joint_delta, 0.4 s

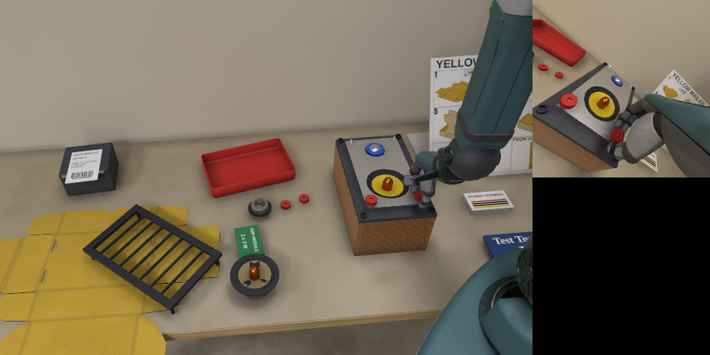R joints 50 37 140 -35 0, 328 -302 146, 0 0 -100, 63 -77 1, 25, tips 14 27 124, 23 67 125, 7 68 125. Torso joints 795. Base. Camera 110 386 839, 49 -53 -69, -75 -66 -3

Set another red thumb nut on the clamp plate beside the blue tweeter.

R492452501552497503t501498500i500502500 B500500500
